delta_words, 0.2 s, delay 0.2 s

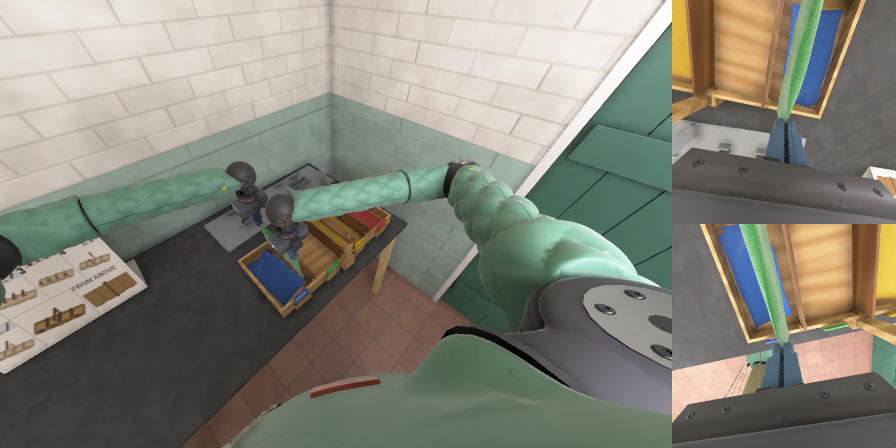R -140 622 412, 0 100 0, 71 1 71, 3. L -289 622 559, -1 100 -1, -71 -1 -71, 3. Base. Head -20 48. Camera 863, 0 75 66, 100 0 0

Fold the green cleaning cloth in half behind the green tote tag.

R left 3 near 1 tipaway 0 open 2 L left 3 near 1 tipaway 0 open 3
